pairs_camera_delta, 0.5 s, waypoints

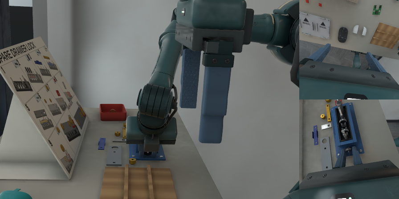R -4 127 864, -8 60 80, 100 2 8, 20. L 54 14 387, -5 97 25, -7 -25 97, 110. Base. Camera 360, 5 -97 -25

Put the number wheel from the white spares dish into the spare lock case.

R: position x=+0 y=+1 z=+0 rotation rx=+0.1 ry=+0.0 rz=+0.1 grip=+12 | L: position x=+0 y=+0 z=+0 | base forward=+0 left=+0 turn_left=+0.0
